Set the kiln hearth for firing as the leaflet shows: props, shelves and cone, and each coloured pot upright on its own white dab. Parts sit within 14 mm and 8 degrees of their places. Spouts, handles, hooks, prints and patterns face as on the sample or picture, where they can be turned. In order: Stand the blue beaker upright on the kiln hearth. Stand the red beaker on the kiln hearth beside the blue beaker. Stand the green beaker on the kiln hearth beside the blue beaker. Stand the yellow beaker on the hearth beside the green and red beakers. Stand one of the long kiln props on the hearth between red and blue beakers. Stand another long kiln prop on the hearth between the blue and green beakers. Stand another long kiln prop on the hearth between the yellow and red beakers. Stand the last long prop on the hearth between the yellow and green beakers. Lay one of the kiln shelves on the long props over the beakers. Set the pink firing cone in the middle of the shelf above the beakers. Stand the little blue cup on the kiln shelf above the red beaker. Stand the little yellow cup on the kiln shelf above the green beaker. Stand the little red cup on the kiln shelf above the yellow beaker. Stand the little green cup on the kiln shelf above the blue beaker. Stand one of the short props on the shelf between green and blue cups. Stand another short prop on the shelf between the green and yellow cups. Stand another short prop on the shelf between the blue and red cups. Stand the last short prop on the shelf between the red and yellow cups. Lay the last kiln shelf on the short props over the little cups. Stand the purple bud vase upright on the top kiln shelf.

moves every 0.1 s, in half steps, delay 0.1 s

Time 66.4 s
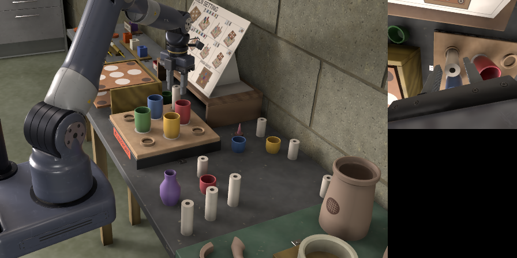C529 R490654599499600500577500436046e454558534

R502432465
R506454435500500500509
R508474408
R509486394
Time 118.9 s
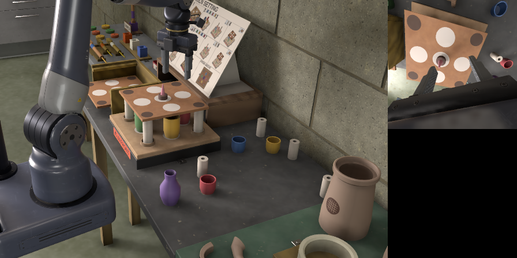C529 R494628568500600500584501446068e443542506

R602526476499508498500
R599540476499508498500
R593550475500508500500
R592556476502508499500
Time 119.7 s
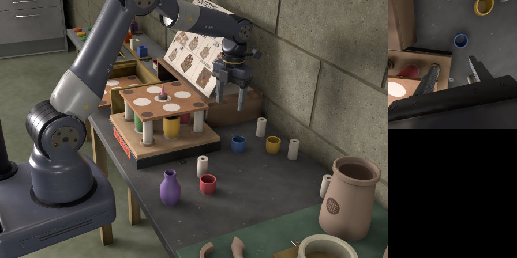C529 R534650559499600500577500436068e469555515

R536586491500506497500
R517576496
R506556498502502499500
R500534497
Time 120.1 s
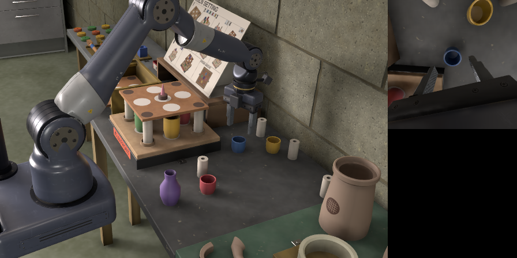C529 R541668558500600500574500433068e480564518

R499516498
R499504498
hold
hold
R499508498
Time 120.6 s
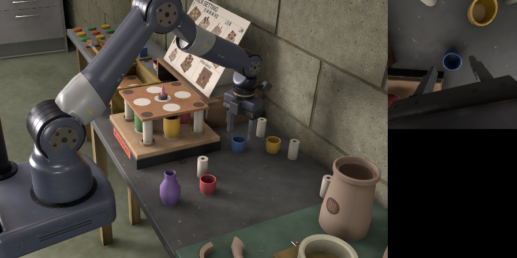C529 R541671557500600500574500433068e482566519

R499522498
R499532498
R499534498500500500470
R499528498
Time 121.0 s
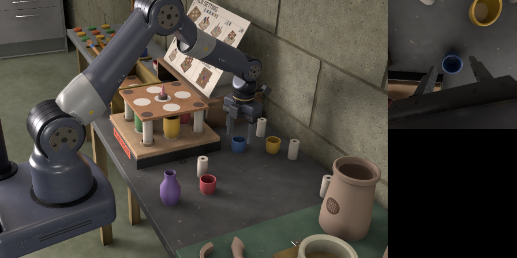C529 R541676557500600500574500433066e484569520

R499518498
hold
hold
hold
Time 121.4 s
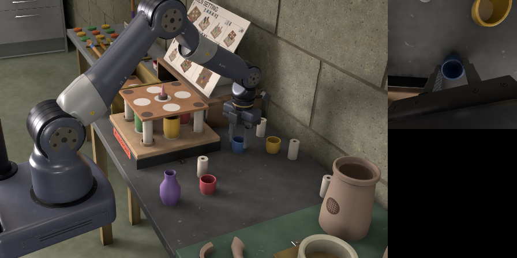C529 R541680557500600500574500433042e484570521

R497480497
R496454498500500500495
R493422501
R488402505
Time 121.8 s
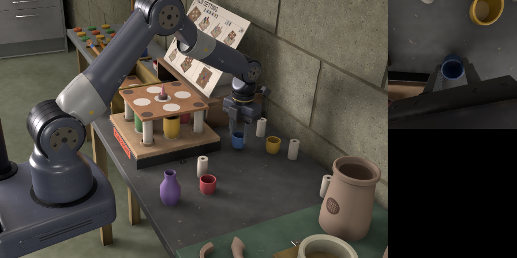C529 R541673557500600500574500433042e483568520

R478394511
R466396515
R452402521
R443408526
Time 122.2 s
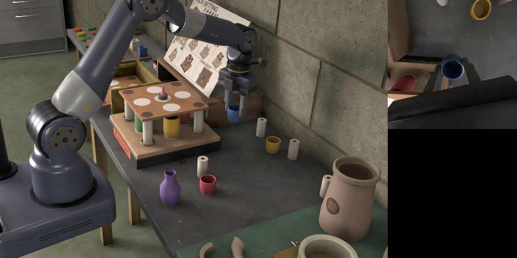C529 R533648561500600500574500433042e470556516

R433418532
R424430534
R417442537
R412454541
